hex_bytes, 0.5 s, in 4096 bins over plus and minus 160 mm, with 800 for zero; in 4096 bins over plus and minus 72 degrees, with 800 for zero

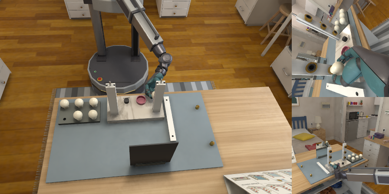R 90 884 616, 19 2 -98, -88 44 -16, 41, tips 16 15 122, 24 71 123, 7 71 123, -8 28 65, -17 31 57. Base. Camera 973, 4 83 56, 100 -5 0

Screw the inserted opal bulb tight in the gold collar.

8117ED7387B479E2B870D7F87EB80280087780080087580080880C8547F880A87A800800800
